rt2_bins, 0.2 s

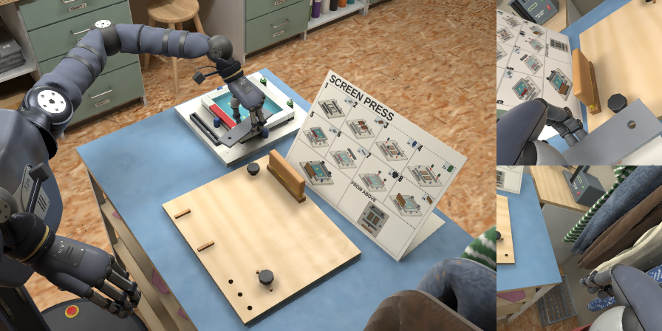R 362 -200 1199, 0 0 -100, 100 0 0, 96, tips 15 -12 123, 21 106 124, 4 106 125, -13 107 122, -28 104 102. L 493 484 963, 1 -2 -100, -86 52 -2, 39, tips 15 -20 124, 23 -73 125, 6 -74 125, -10 -42 56, -22 -42 51. Base. Camera 659 -585 1933, -10 68 -72, 99 15 0

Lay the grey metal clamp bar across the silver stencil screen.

0 128 128 128 128 128 128 0 128 128 128 128 128 128 128 128 128 128 128 128 128 128 128 136 159 128 128 127 177 191 128 128 128 128 128 128 128 128 128 128 128 128 128 128 128 128 128 128
